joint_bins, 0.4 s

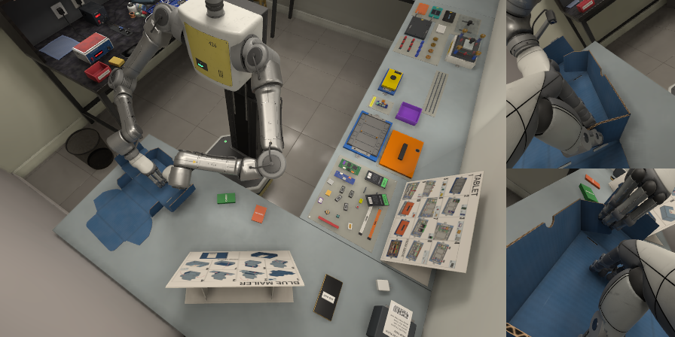R joints 38 35 -54 100 70 -58 -33, 566 -52 16, 2 3 -100, 5 100 3, 104, tips 9 -10 132, 25 111 135, 5 114 135, -11 113 131. L joints 48 47 -61 108 87 -58 -32, 525 92 69, -10 0 -99, 4 100 0, 0, tips 17 -40 134, 19 -53 134, 6 -54 136, -11 -53 132. Torso joints 809. Base. Camera 753 657 1092, -40 -28 -87, -57 82 0

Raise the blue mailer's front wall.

128 128 128 128 128 128 128 226 128 128 128 128 128 128 128 128 128 128 128 128 131 121 128 111 136 125 118 0 128 128 128 128 128 128 128 129 128 128 128 128 128 128 128 128
